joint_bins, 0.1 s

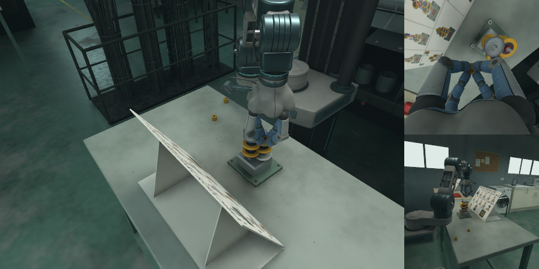R joints 25 -76 24 74 2 81 -123, 484 264 1044, 1 1 -100, -99 14 -1, 14, tips 0 -17 156, 17 0 156, 0 16 156, -16 0 156. Torso joints 574. Base. Camera 894 598 1503, -41 -64 -65, -80 59 -6

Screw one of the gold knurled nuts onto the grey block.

137 122 119 139 128 126 125 0 128 128 128 128 128 128 128 128 128 128 128 128 128 128 128 128
